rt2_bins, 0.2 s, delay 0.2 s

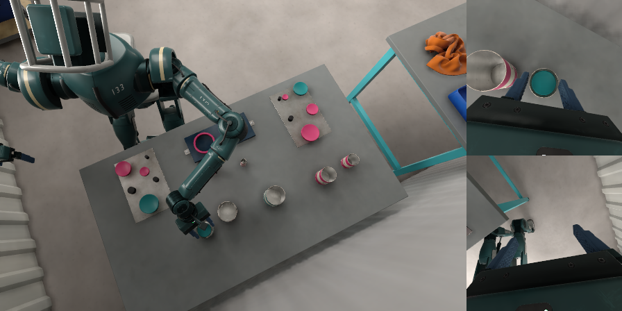R 281 -399 168, 0 0 -100, 0 -100 0, 110. L 594 290 105, 44 29 -85, 55 -84 0, 60. Base. Camera 590 399 1146, -25 3 -97, 9 100 0

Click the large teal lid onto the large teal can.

0 128 128 128 128 128 128 0 103 148 135 125 131 139 66 128 128 128
